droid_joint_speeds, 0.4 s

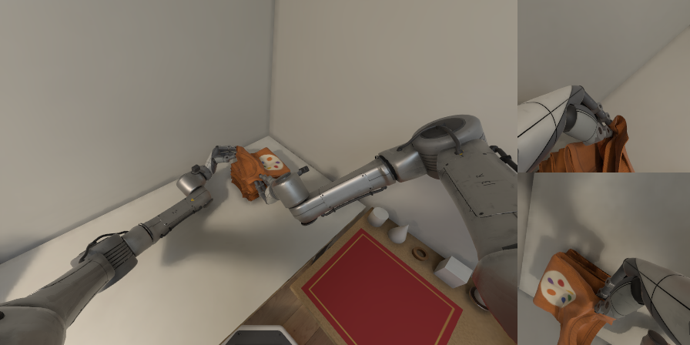R joints 76 40 -111 114 13 -52 -82, 637 -14 107, 84 49 -22, -16 -16 -97, 0, tips 16 38 136, 25 53 135, 6 55 136, -11 51 131. L joints 33 26 -45 65 20 23 105, 768 85 132, 21 -98 2, -97 -21 -16, 0, tips 17 -44 135, 27 -58 136, 6 -57 136, -11 -51 132. Torso joints 752. Base. Head 0 46. Camera 137 0 671, 69 0 -72, 0 -100 0

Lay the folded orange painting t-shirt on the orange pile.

[-0.02, -0.01, 0.00, 0.00, -0.03, -0.04, 0.02, 1.00, 0.000, 0.000, 0.002, 0.000, 0.000, 0.000, 0.000, 0.000, 0.000, 0.000, 0.000, 0.000, 0.00, 0.00, -0.01, -0.01, 0.00, 0.01, 0.00, 1.00, 0.000, 0.000, 0.000, 0.000, 0.000, 0.000, 0.000, 0.000, 0.000, 0.000, 0.000, 0.000, 0.000, 0.000, 0.000, 0.000, 0.00, 0.00]
